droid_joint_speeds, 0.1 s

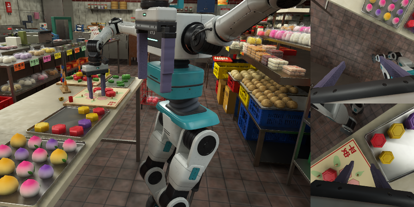R joints 106 75 -124 129 -98 74 -54, 328 -317 69, -1 -1 -100, 95 31 -1, 62. L joints 9 117 8 113 122 -95 25, 326 407 323, 0 0 -100, 0 -100 0, 128. Torso joints 377. Base. Camera 562 933 467, -40 -85 -34, -91 41 2

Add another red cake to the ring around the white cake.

[-0.26, -1.07, 0.27, -0.59, 0.25, -0.15, 0.80, 0.51, -0.02, 0.00, 0.00, -0.01, 0.00, 0.00, -0.01, 0.00, 0.000, 0.000, 0.000, 0.00]
